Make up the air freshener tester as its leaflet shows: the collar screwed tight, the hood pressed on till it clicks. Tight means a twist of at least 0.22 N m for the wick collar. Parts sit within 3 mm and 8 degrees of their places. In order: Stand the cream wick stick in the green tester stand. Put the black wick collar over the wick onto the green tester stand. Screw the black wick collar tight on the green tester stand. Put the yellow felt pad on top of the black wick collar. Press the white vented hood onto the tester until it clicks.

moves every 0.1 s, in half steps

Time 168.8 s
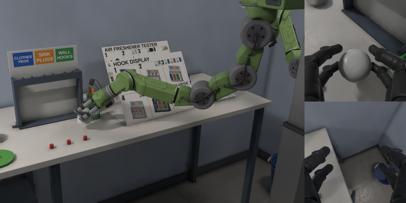C522 R656607747487567573598500517088t519448647i518552647m482552647r482448647e675612641 L428655595422562511515500599045t519531647i518470647m482466647r482534647e552624576

Lm500517496r500483496
Lm500518496
Lr500482496
L507484502m500519496
L514458509500504500500r500481496
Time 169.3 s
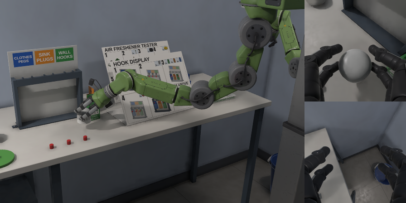C522 R656607747487567573598500517088t519448647i518552647m482552647r482448647e675612641 L428654596422562511515500599045t519531647i518470647m482466647r482534647e552624576

L523430518500506500500m500520495r500480495
L530410525500508500500m500521495
L533398528500508500500r500479495
L536392528500508500500m500522495
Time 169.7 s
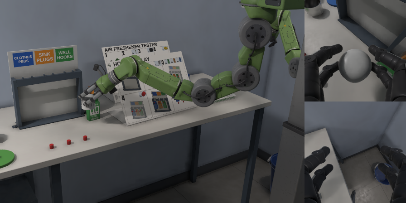C522 R656607747487567573598500517088t519448647i518552647m482552647r482448647e675612641 L433637600423561515520500598045t519531647i518470647m482466647r482534647e554621577

L538392532502510499500r500478495
L540396535502512499500m500523494
L546406536499512498500r500477494
L551416539499514498500m500524494r500476494e501480512
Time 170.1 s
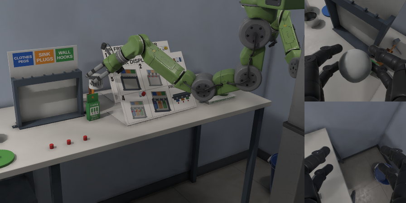C522 R656607747487567573598500517088t519448647i518552647m482552647r482448647e675612641 L441617608424562521527500596045t519531647i518470647m482466647r482534647e554616579

L557426545500514500500e504484512
L563440548502516499500m500525494r500475494e509490513
L569452554502518499500
L574464555500520497500m500526493r500474493
